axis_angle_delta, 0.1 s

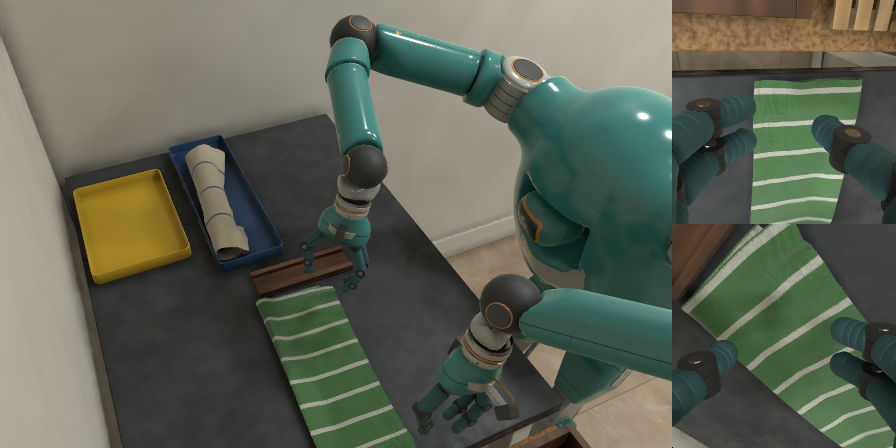R 521 -128 104, 27 -1 -96, -71 67 -21, 55, tips 0 -36 145, 12 35 147, -12 36 147. L 508 226 140, 28 -1 -96, 96 0 28, 32, tips 0 25 146, 12 -24 146, -12 -24 147. Base. Camera 833 576 932, -31 -67 -67, -91 42 0

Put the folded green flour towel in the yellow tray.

right position: 1.3 3.5 0.5; rotation: 0.23 0.21 -0.95 23.4; gripper: 5.5; thumb: 0.0 0.0 0.0; index: 0.0 0.0 0.0; middle: 0.0 -0.1 0.0
left position: 0.4 1.4 2.1; rotation: 0.06 1.00 -0.01 5.3; gripper: 3.3; thumb: 0.0 0.0 0.0; index: 0.0 0.0 0.0; middle: 0.0 0.0 0.0
